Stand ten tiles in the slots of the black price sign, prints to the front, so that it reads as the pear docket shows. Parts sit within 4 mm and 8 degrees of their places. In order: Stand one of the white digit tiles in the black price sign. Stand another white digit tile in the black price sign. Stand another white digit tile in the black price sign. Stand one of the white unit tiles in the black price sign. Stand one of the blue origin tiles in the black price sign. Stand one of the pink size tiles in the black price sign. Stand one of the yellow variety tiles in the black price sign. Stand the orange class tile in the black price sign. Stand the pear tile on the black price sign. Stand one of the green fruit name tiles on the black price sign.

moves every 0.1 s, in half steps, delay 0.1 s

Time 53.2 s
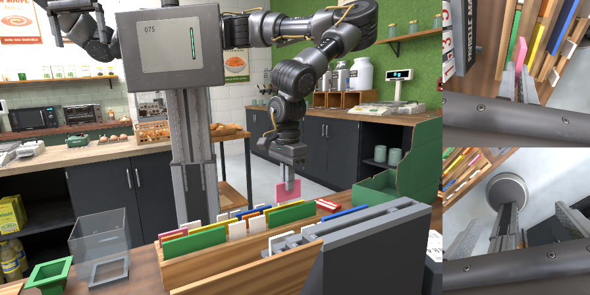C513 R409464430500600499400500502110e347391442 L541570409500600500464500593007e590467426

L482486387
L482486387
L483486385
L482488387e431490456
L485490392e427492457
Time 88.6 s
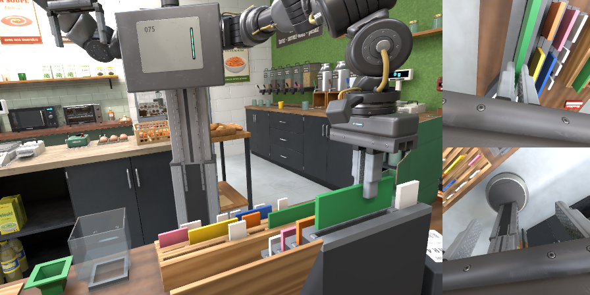C513 R409464430500600499400500502110e347391442 L556546344500600500464500593007e552458403

hold
hold
hold
L500502500
L499504502499500502500
L501508502
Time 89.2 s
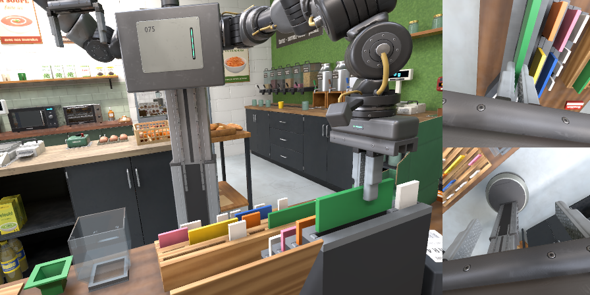C513 R409464430500600499400500502110e347391442 L556546344500600500464500593007e552458403

L501510502
L501512502
L500512500
L500512500
L498512499
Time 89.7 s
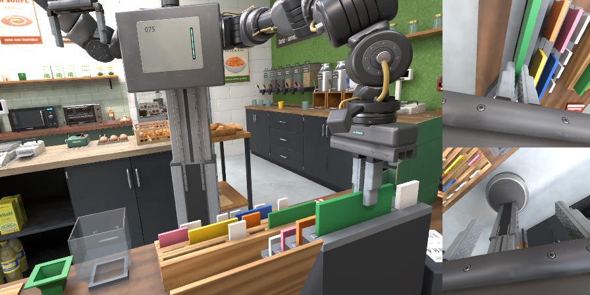C513 R409463430500600499400500502110e347391442 L556549344499600500464500593007e553460403

L498510499
hold
hold
hold
L500502500499500502510
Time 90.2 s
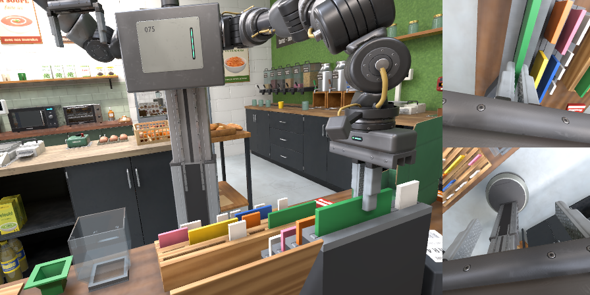C513 R409463431500600499400500502110e347391442 L556551344500600500464500593007e551461403

hold
hold
hold
L500496500
L500486500
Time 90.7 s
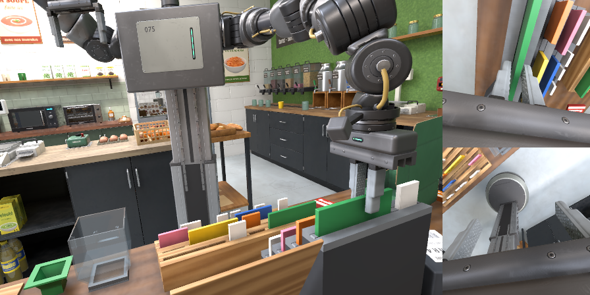C513 R409464430500600499400500502110e347391442 L556551344499600500464500593017e552461403

L500470500
L501446504
L501430513500500500540
L505434535500500500540e575440528
L505452562500500500540e598444542
